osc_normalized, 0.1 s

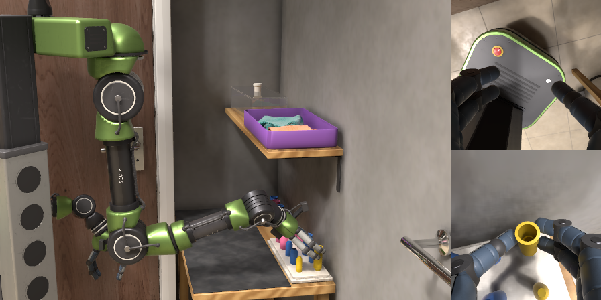R 480 -560 819, 44 -62 -65, -80 -60 3, 17, tips 0 -16 145, 12 17 146, -12 19 147. L 258 60 645, 0 0 -100, 45 -89 0, 56, tips 0 37 145, 12 -36 147, -12 -36 146. Base. Camera -873 -1267 1480, 77 59 -24, 61 -80 0

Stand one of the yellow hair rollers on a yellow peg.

[0.000, -0.001, -0.006, 0.000, 0.000, 0.000, 0.96, 0.000, 0.000, 0.000, 0.000, 0.000, 0.000, 0.000, 0.000, 0.000, 0.000, 0.000, 0.000, 0.000, 0.000, 0.000, 0.12, 0.000, 0.000, 0.000, 0.000, 0.000, 0.000, 0.000, 0.000, 0.000, 0.000, 0.000, 0.000]
